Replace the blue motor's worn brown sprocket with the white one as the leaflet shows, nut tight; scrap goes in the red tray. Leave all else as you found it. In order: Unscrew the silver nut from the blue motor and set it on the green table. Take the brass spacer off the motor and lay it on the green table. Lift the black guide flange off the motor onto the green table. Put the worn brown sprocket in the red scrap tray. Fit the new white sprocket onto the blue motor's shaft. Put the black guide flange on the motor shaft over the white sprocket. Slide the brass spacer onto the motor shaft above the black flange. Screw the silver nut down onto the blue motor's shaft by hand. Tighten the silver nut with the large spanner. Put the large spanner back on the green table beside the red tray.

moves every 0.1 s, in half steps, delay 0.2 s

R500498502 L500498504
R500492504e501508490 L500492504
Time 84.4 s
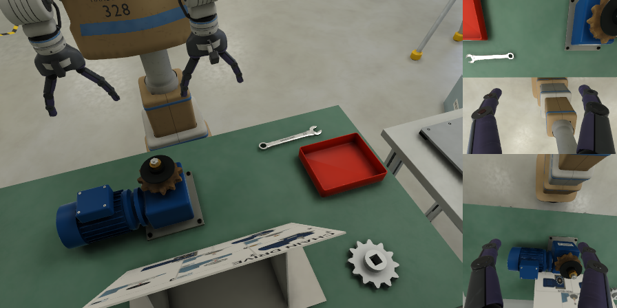C550 R404614382500600500595500531126t500426646i500574647e353526399 L480618400500600500405500469126t500575646i500426647e511532443

R500478504e497512477 L500480504e501492494
R500464502e497506471 L500462502e505482493
R500452502e501498474 L500452502e503472492
R502444504e503492478 L502444502e500466496
R500452504e506488485 L502452504e500468496
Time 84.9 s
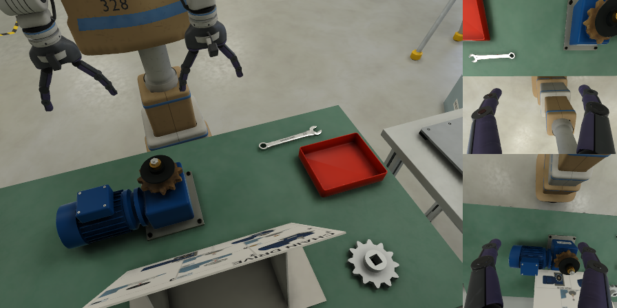C550 R404609382500600500595500531126t500426646i500574647e352527396 L479612400500600500405500469126t500575646i500426647e512530442

R500458504e505478491 L500458504e499472494
R502460504e504468496 L500458504e499472492
R500468504e504468496 L502468504e503478490
R500482504e505480495 L500484504e503492490
Le499502492
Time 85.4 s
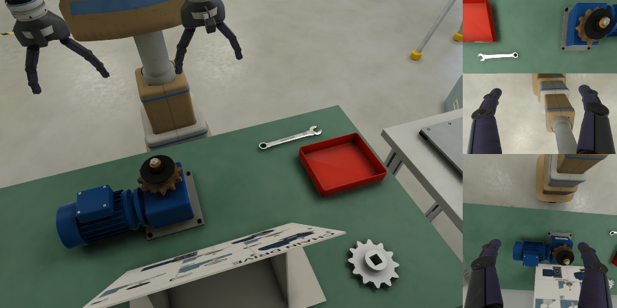C550 R404597382500600500595500531126t500426646i500574647e352521392 L480600400500600500405500469126t500575646i500426647e513521441

R500498502 L500498502
hold
hold
hold
B501501496
B503504487
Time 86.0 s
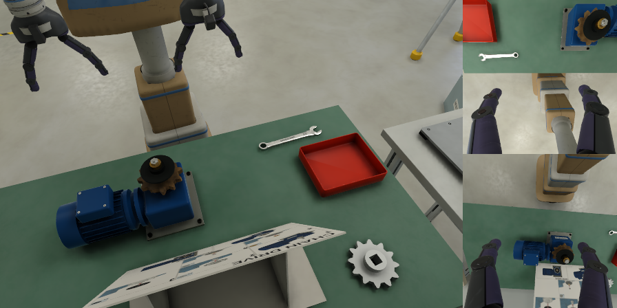C550 R404596382500600500595500531126t500426646i500574647e352519392 L480599400500600500405500469126t500575646i500426647e514520440

B505507477
B507510467
B508513458
B510516449
B513518442
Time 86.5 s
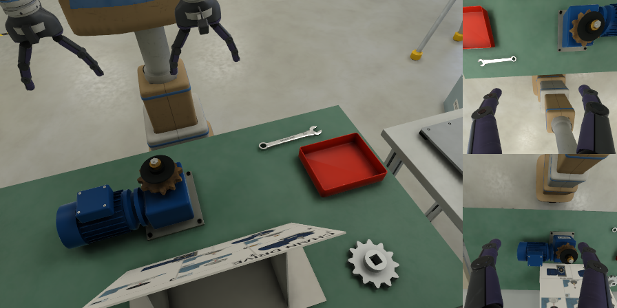C550 R399596383500600500597500523126t500426646i500574647e348519398 L476599394500600500403500477126t500575646i500426647e514520429

B515520434
B516521429
B517522425
B517523423
B517524421
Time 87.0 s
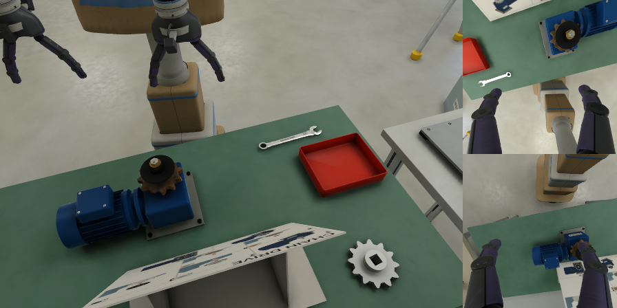C550 R389595386500600500600500502126t500426646i500574647e343519410 L467599380500600500400500498126t500575646i500426647e511520409

B517523422
B517523423
B516522427
B515521431
B514519438
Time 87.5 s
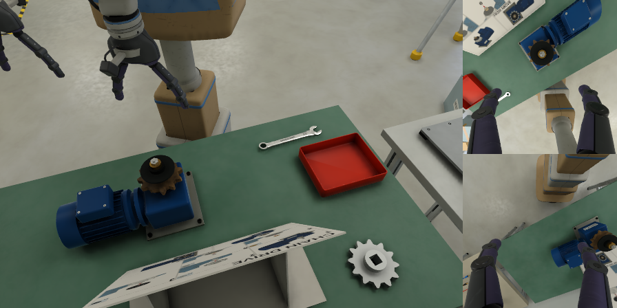C550 R377595393500600500596500472126t500426646i500574647e339519430 L449599365500600500404500527126t500575646i500426647e500520379

B512516444
B510514452
B508512462
B506509471
B504506480
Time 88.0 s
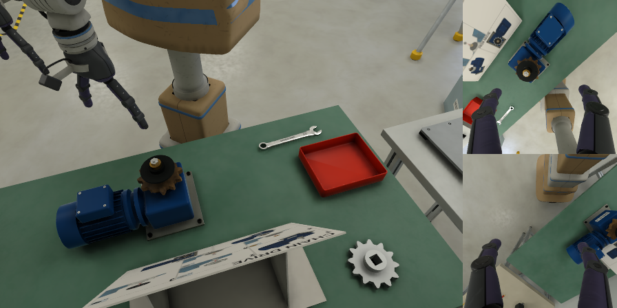C550 R368595402500600500587500450126t500426646i500574647e341519448 L431599357500600500413500550126t500575646i500426647e483519357

B502503491
hold
hold
L514506502500534500500t500497500i500504500e509482505
L530518498500568500500t500488500i500512500e524472505
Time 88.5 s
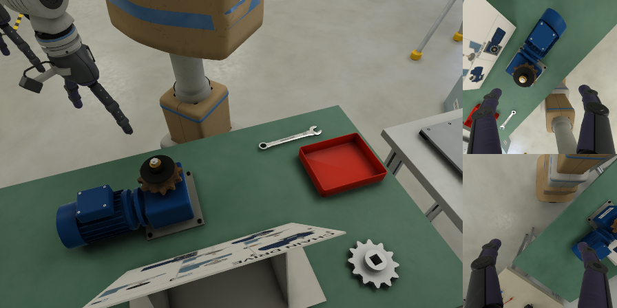C550 R366595404500600500584500446126t500426646i500574647e341519450 L428599356500600500416500554126t500575646i500426647e481519354

L553542496500580500500t500488500i500512500e538492486
L571566494500586502500t500489500i500511500e548524465
L569580494502592502500t500493500i500511500
L555578496502596500500t500494500i500511500
L534564500500584500500t500495500i500511500
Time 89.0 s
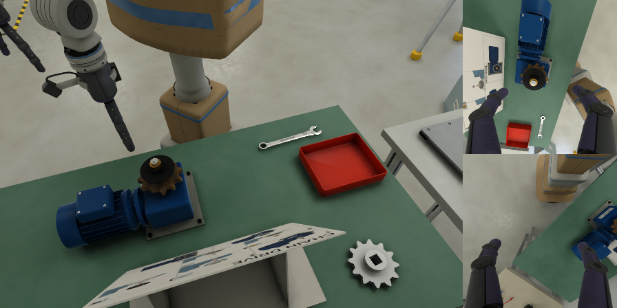C550 R366595404500600500584500446126t500426646i500574647e341519450 L438609355500600499460501592107t500562646i500439647e489518351

L516544502500562500500t500494500i500511500
L506528503500534500500t500493500i500511500
L502514502t500492500i500511500
L502506504t500492500i500511500
L502500502t500492500i500512500
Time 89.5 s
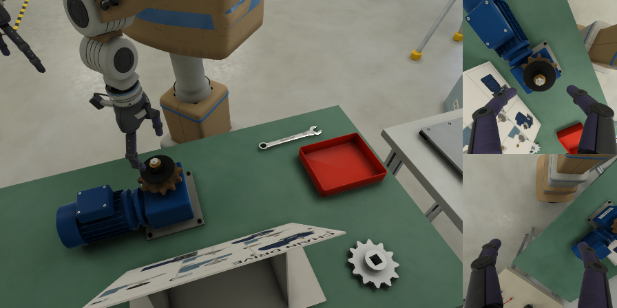C550 R366595404500600500584500446126t500426646i500574647e341519450 L446625354500600500524500597082t500553646i500454647e492525347

Lt500492500i500512500
Lt500492500i500512500
Lt500489500i500511500
Lt500488500i500506500
L502496502t500488500i500505500
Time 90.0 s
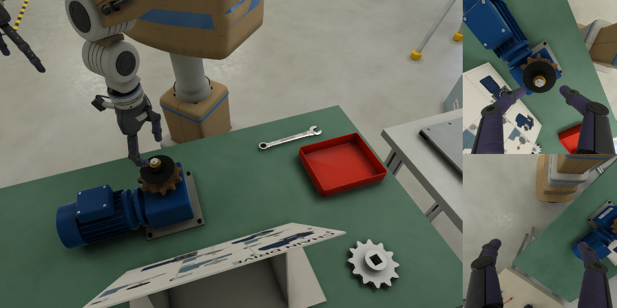C550 R366595404500600500584500446126t500426646i500574647e341519450 L446626354500600500524500597053t500540646i500471647e491526347

L502494504t500494499i500502499
Lt500492497i500514495
Lt500495500i500501500
Lt500492498i500510497
Lt500486496i500517493
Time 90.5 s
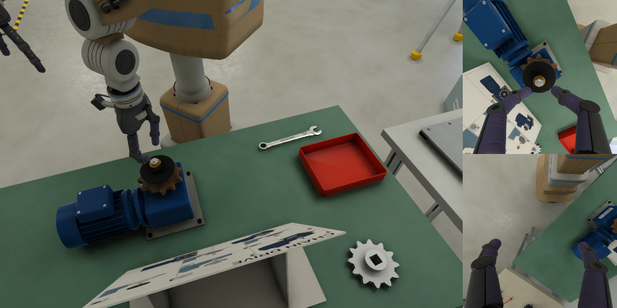C550 R366595404500600500584500446126t500426646i500574647e341519450 L446625354500600500524500597025t500525645i500483645e492526347

L502506502t500500501i500495502
L502520500498496500500i500490503
L500530500
L500532502500498500500
L502526502
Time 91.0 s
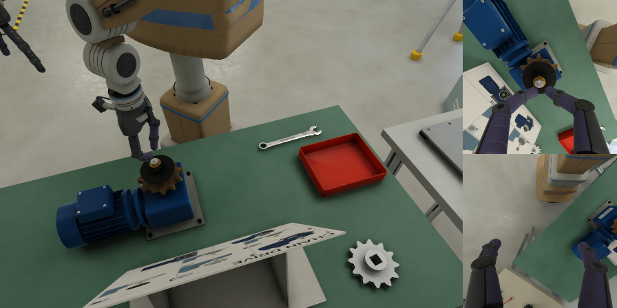C550 R366595404500600500584500446126t500426646i500574647e341519450 L446628354500600500522500597017t500519645i500485645e491527346

L504518502500498502500
L502508502t500494500i500504500
hold
hold
Lt500497500i500504500
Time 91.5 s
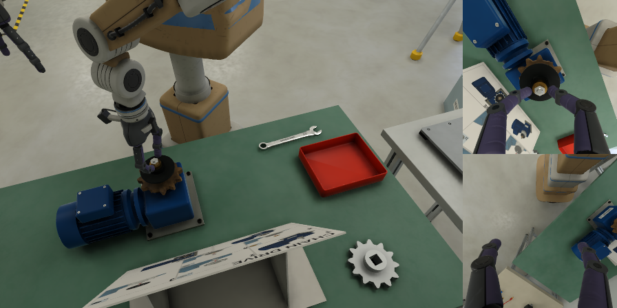C550 R366595404500600500584500446126t500426646i500574647e341519450 L446634354500600500521500598025t500521646i500479646e489532345

Lt500495498i500506498
Lt500492497i500510497
L502498500500474500500t500491497i500511496
L502498500500428500500t500491497i500511496
L502496502500396500500t500491497i500512496
L502496502500390500500t500490496i500512495
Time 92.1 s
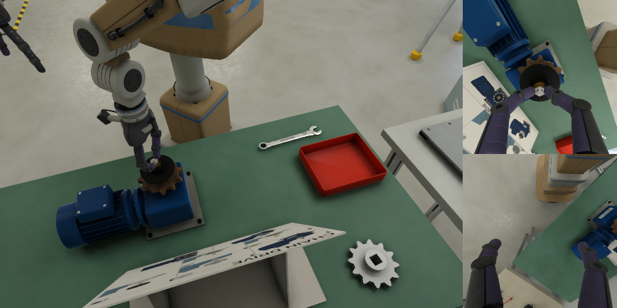C550 R366595404500600500584500446126t500426646i500574647e341519450 L446634354500600500513500599013t500515646i500485646e490533345

L502498500500386500500t500489495i500514494
L502498500500386500500t500488495i500516494e502514496
L502498502500384500500t500487495
L504498502500386500500t500488495
L504498500500386500500i500515494
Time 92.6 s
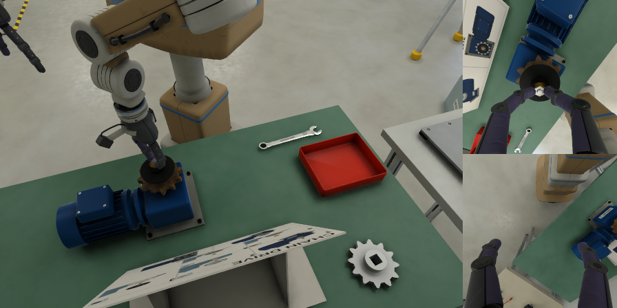C550 R366595404500600500584500446126t500426646i500574647e341519450 L445634354500600500421500562012t500514646i500486646e491537343

L504498500500386500500t500490496i500513495
L504498502500384500500t500491496i500512495e500512498
L504498502500386500500t500491497i500511496e496498502
L504498502500386500500t500492497i500510496e494494503
L502496502500384500500
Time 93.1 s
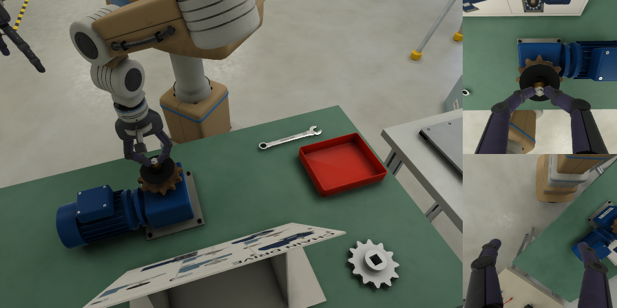C550 R366595404500600500584500446126t500426646i500574647e341519450 L445634354500600500409500459012t500514646i500485646e493541342

L502496502500388500500e498502500
L502498502500384500500i500509497e498498500
L502498502500386500500t500492497
L502498502500386500500e496498502
L504498502500386500500
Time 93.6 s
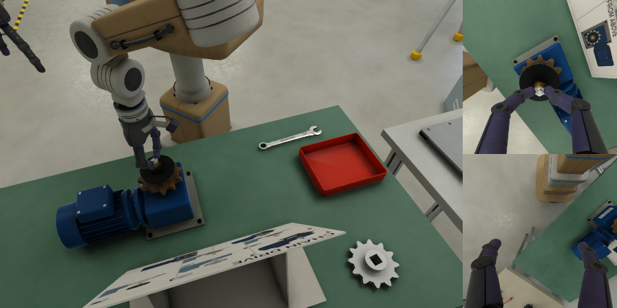C550 R366595404500600500584500446126t500426646i500574647e341519450 L446634354500600500494500400012t500514646i500485646e492541342

L502496502500386500500e498506500
L502498502500388502500t500493498e498494502
L502498502500386502500t500494498i500507497
L502496502502386500500e498508500
L502498502502386500500t500495498e496498502
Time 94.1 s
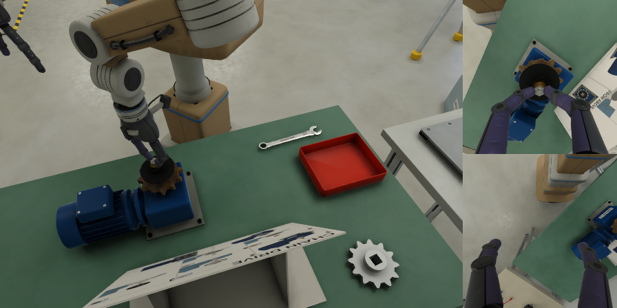C550 R366595404500600500584500446126t500426646i500574647e341519450 L446634354500600499586500448012t500514646i500485646e492540342

L502498502500386500500
L502496502500386500500t500493498i500509497
L502498502500410500500t500497499i500505499e498510500
L502498502500454500500t500499500i500501500
L502498502500512502500t500502500i500498500
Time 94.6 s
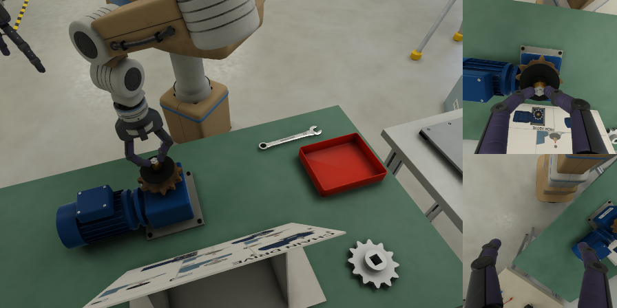C550 R366595404500600500584500446126t500426646i500574647e341519450 L446634354500600500586500552013t500514646i500485646e493542342

L502498502500570502500t500504500i500496500
L502498500498604500500i500496500
L500498502498616500500t500503500e491482505
L500498504500614500500t500503500i500499500
L502496502500616500500
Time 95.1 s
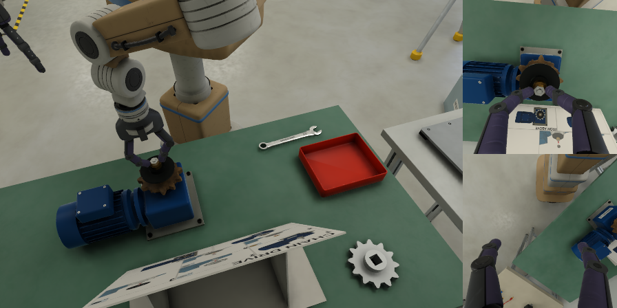C550 R367595404500600500584500446126t500426646i500574647e341519450 L446634353500600500598500518021t500518646i500481646e492540343

L504496502500614500500
L502498502500616500500e491478507
L502498502498616500500
L502496502498616500500
L502498502500614500500
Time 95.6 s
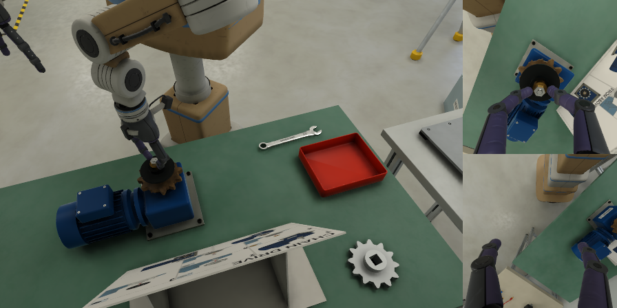C550 R367595404500600500584500446126t500426646i500574647e341519450 L446634354500600500569501428024t500521646i500480646e491536344

L502498502500618500500
L502498502500616500500e487482511
L502496502498616500500
L502496502498616500500e494496503
L502498502500616500500
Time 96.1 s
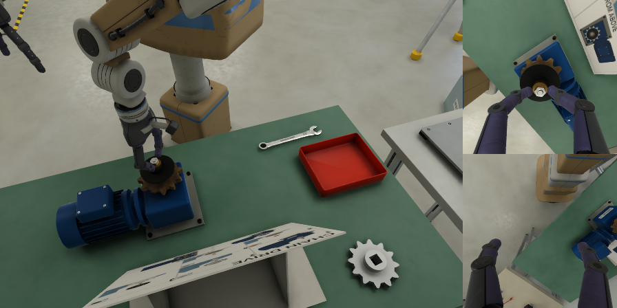C550 R367595404500600500584500446126t500426646i500574647e341519450 L446634354500600500467500406024t500521646i500480646e489531346

L502500502500614500500e498502500
L502498500500616500500e498504500
L502498502500616500500
L502496502500616500500e500506498
L502496502498614500500
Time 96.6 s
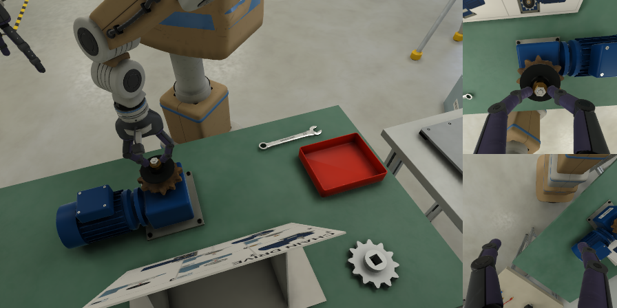C550 R366595404500600500584500446126t500426646i500574647e341519450 L446634354500600500401500486024t500521646i500480646e488530346

L502498500500616500500e500504498
L502498502500614500500t500494499i500505500
L502498502500616500500
L502498502500592500500t500495500
L502498502500548500500t500498499i500503499
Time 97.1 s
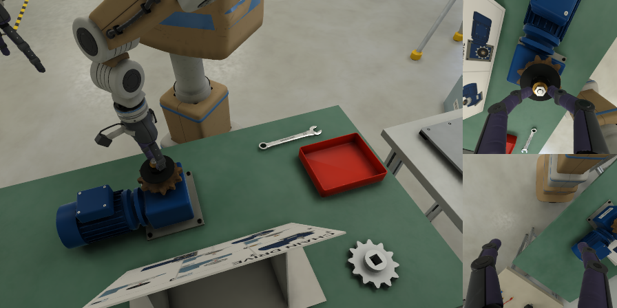C550 R366595404500600500584500446126t500426646i500574647e341519450 L446634354500600500443500582022t500520646i500481646e488530346

Lt500492497i500513495
L502498502500502502500t500485493i500522490
Lt500485493i500521490
L502498502500500500500t500484493i500521490
Lt500485494
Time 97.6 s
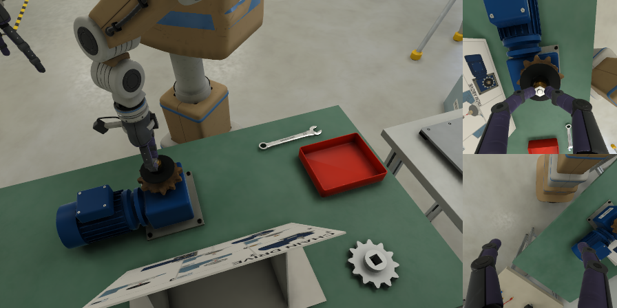C550 R366595404500600500584500446126t500426646i500574647e341519450 L446634354500600500483500599012t500515645i500486646e488529347

Lt500486494i500521491
L502498502500474500500i500520491
L502498502500428500500
L502498500500396500500
L502498500500384502500
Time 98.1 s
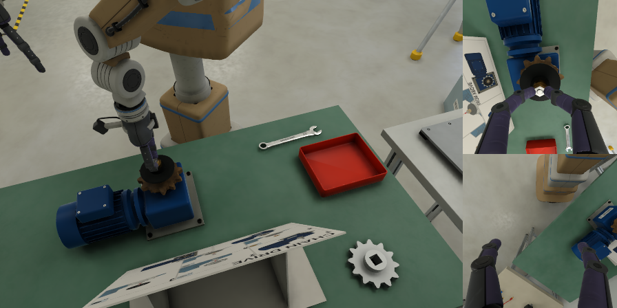C550 R366595404500600500584500446126t500426646i500574647e341519450 L446634354500600500475500597012t500514645i500486646e488529347

L502496500500382502500t500487495i500519492
L502496500500386500500i500518492
L502498500500386500500e500514496
L502498500500384500500t500488495i500517493
L502498500500382500500t500489495i500516493
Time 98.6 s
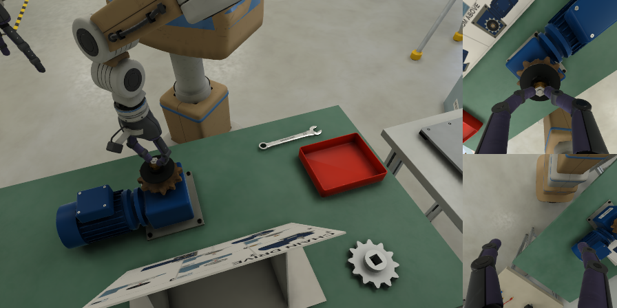C550 R366595404500600500584500446126t500426646i500574647e341519450 L446634354500600500404500527012t500515646i500486646e490535344

L502498500500382500500t500489496
L502498500500386500500t500490496i500515494
L504496500500384502500e504516496
L504498502500386500500i500514494
L504498502500384500500t500492497i500512495
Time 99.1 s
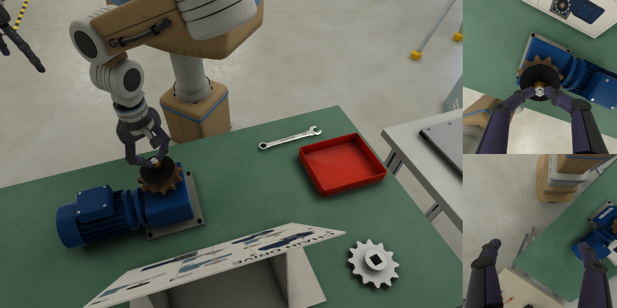C550 R366595404500600500584500446126t500426646i500574647e341519450 L445634354500600500433500426012t500514645i500486646e492539343

L504496502500386500500e500500500
L504498502500384500500i500513495e498492502
L504498502500386500500
L502496502500384500500e496498502
L502498502500386500500
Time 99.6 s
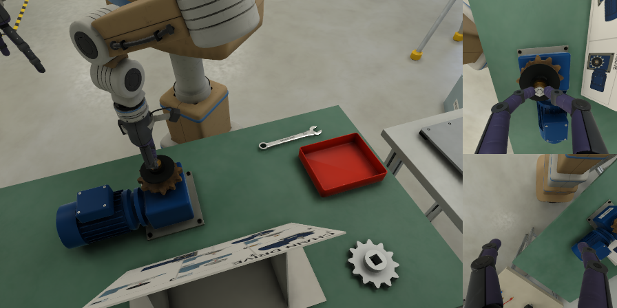C550 R366595404500600500584500446126t500426646i500574647e341519450 L446634354500600500545500411012t500514646i500485646e493541342

L504498502500386500500e498506500
L502498502500386500500e496494502
L502498502500386500500
L502496502500386500500
L502498502500384502500e502506498
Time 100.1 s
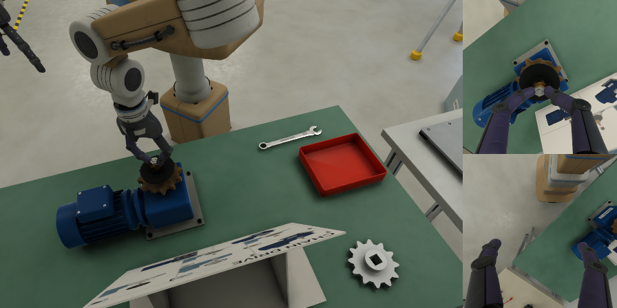C550 R366595404500600500584500446126t500426646i500574647e341519450 L446634353500600500599500489012t500514646i500485646e492541342

L502498502500408502500t500496499i500507498e496490504
L502496502500452500500t500499500i500500501
L502498502500510500500t500502500i500498500
L502498502500570500500t500504500i500496500
L502498502500604500500e496484504
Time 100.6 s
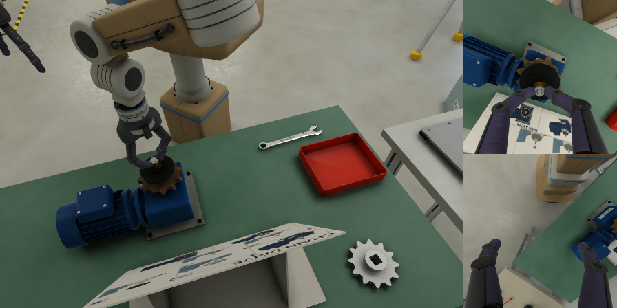C550 R367595404500600500584500446126t500426646i500574647e341519450 L446634354500600500574500568013t500515646i500485647e492541342

L502498502500616500500
L502498504500618500500t500502500
L500496502500618500500i500499500e491482507
L502498502500614500500
L502498502500614500500
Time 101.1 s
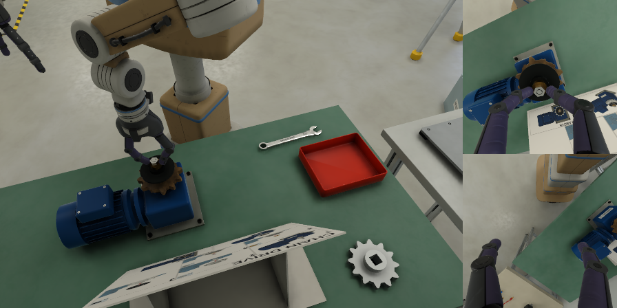C550 R366595404500600500584500446126t500426646i500574647e341519450 L446634354500600500599500484021t500519646i500481647e491538343

L502498502500616500500e491482507
L502496502500614500500
L502496502498614500500
L502498502498614500500
L502498502500614500500
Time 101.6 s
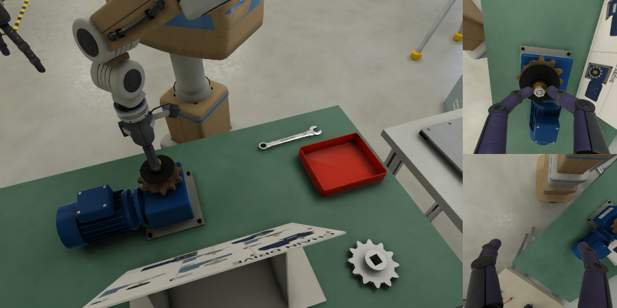C550 R366595404500600500584500446126t500426646i500574647e341519450 L446634354500600500531500405023t500520646i500481647e490532345

L502498502500616500500e496498502
L502498502500614500500e500504498
L502498502500614500500e500506498
L502498500500616500500
L502496502500614500500e498502500
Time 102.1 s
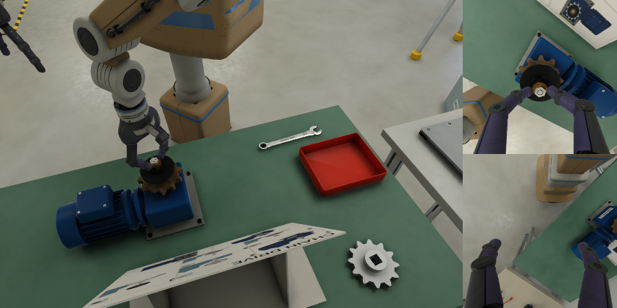C550 R366595404500600500584500446126t500426646i500574647e341519450 L446634354500600500430500429023t500520646i500481647e489531346

L502496502498614500500
L502498502498616500500e500504498
L502498502500616500500
L502498502500616500500e500500500
L502498502500614500500t500495500i500505500e500506498
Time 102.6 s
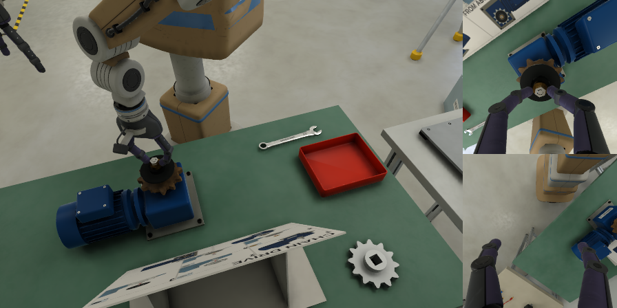C550 R366595404500600500584500446126t500426646i500574647e341519450 L446634354500600500409500541023t500520646i500480647e488531346

L502498502500614500500
L502498500500592500500i500505500
L502498502500546500500t500494498i500509497
L502498502500490500500i500509496
L502498502500430500500t500492497i500511496
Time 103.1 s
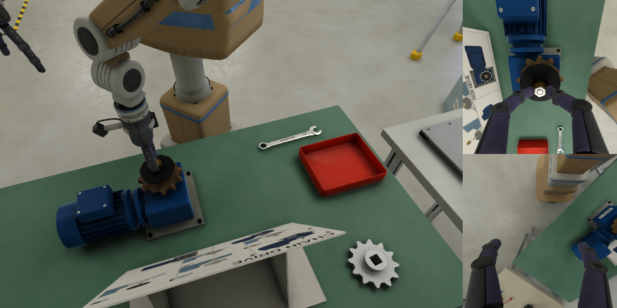C550 R366595404500600500584500446126t500426646i500574647e341519450 L446634354500600500476500597016t500517646i500484647e488530346

L502498502500396500500t500492497i500512496
L502498502500386502500t500491496i500513495
L502498502500384502500t500490496i500514494
L502498502500384500500t500489496i500515494e500514496
L502498502500382500500i500516494
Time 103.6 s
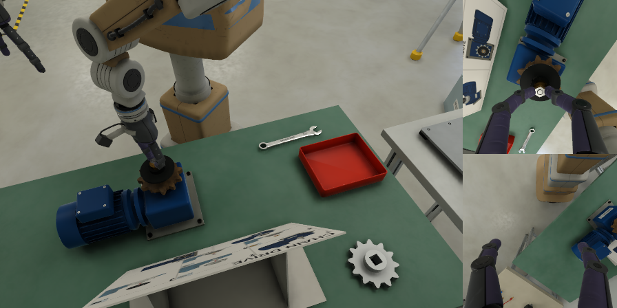C550 R366595404500600500584500446126t500426646i500574647e341519450 L446634354500600500418500557012t500515646i500486646e490534344

L502498502500382500500i500515494
L502498502500386500500t500490496i500515494
L502498500500384500500t500491497i500513495
L502498500500382500500t500492497i500512495e502514496
L502498502500384500500i500511496
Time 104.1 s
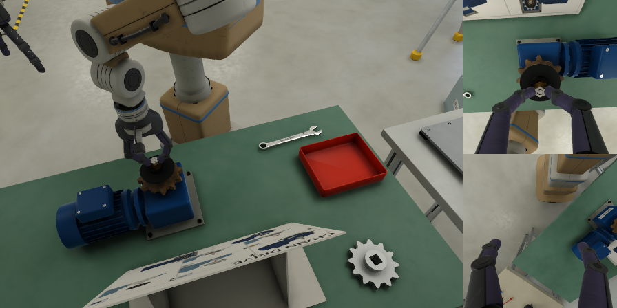C550 R366595404500600500584500446126t500426646i500574647e341519450 L446634354500600500407500463012t500515646i500486646e491538343

L502498502500384500500t500493497
L502498502500384500500i500510496e500510498
L502498502500382500500t500494498i500509497e496498502
L504498502500384500500
L502498502500386500500e502502498
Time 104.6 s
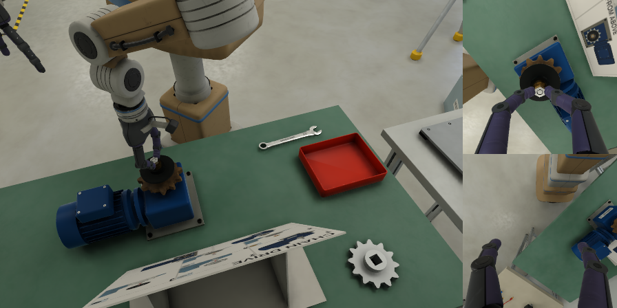C550 R366595404500600500584500446126t500426646i500574647e341519450 L445634354500600500492500400012t500515646i500486646e492541342

L502498502500384500500e500494500
L504498502500384500500
L502498502500386500500i500508497e496500502
L502498502500388500500t500495498e496496502
L502498502500384500500
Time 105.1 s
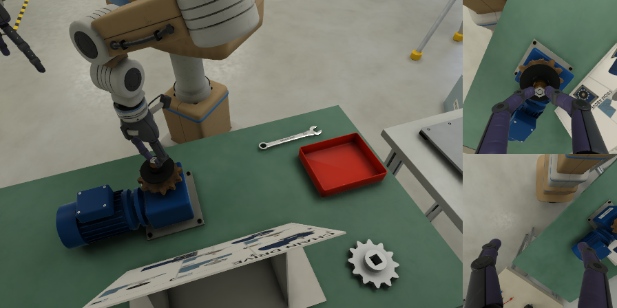C550 R366595404500600500584500446126t500426646i500574647e341519450 L446634354500600500586500448013t500515646i500485646e493541342

L502498502500382500500e496500502
L502498502500384500500
L502498502500410500500t500494498i500509497e502502498
L502498502500458500500
hold
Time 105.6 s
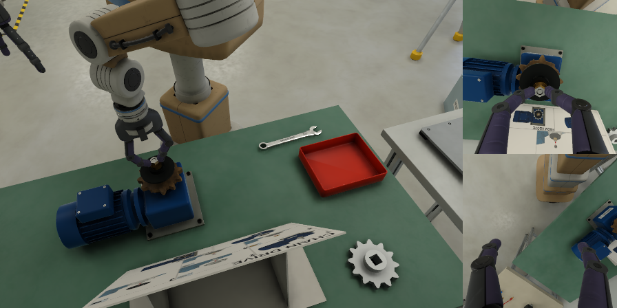C550 R366595404500600500584500446126t500426646i500574647e341519450 L446634354500600500585500552013t500515646i500485646e492541342

hold
L502498502500498502500t500495498i500507497
L502498502500504502500t500498499i500502499
L502498502500544500500t500501500i500499500
L502498502498590500500t500503500i500497500
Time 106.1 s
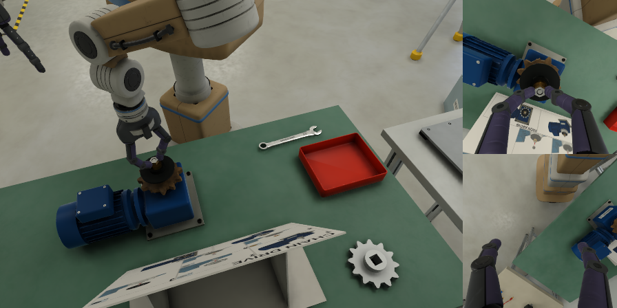C550 R366595404500600500584500446126t500426646i500574647e341519450 L446634354500600500574500567013t500515646i500485646e493541342

L502498502498614500500t500505500i500496500e491484505
L502496502500616500500
L502496502500614500500
L502498502500614500500e491484507
L502498502500616498500i500499500
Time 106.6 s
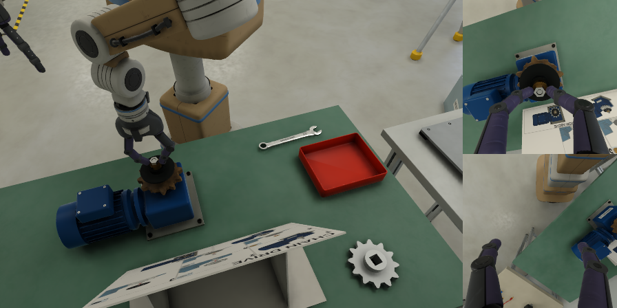C550 R366595404500600500584500446126t500426646i500574647e341519450 L446634354500600500599500485022t500520646i500481646e492538343

L502496502500616500500
L502496502500616500500
L502498502498614500500e489480509
L502498502498614500500
L502496502500616500500
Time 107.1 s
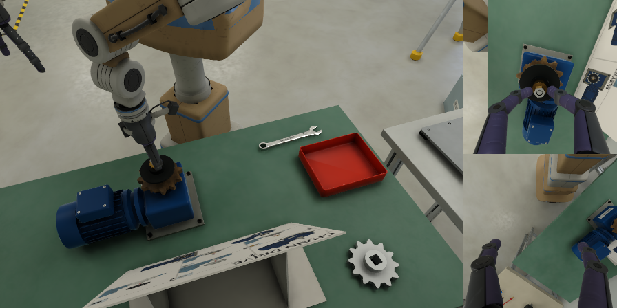C550 R366595404500600500584500446126t500426646i500574647e341519450 L446634354500600500541500409023t500520646i500480646e490534345

L502496502500614500500
L500498502500614500500e496498502
L502498502500616500500e498506498
L502498502500614500500e500506498
L502498500500616500500
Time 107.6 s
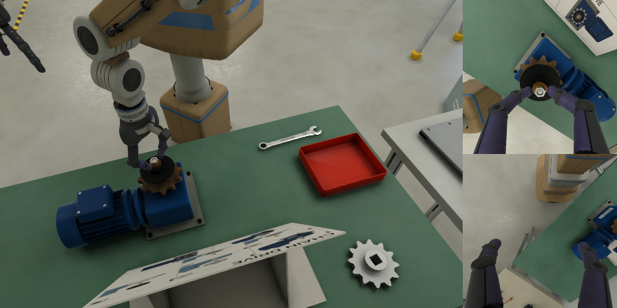C550 R366595404500600500584500446126t500426646i500574647e342519450 L446634354500600500438500422023t500520646i500480646e488530346

L502496502500614500500e498502500
L502496502498616500500
L502498502500614502500e500504498
L502498502500616500500
L502498500500614500500t500495500i500505500e498498502
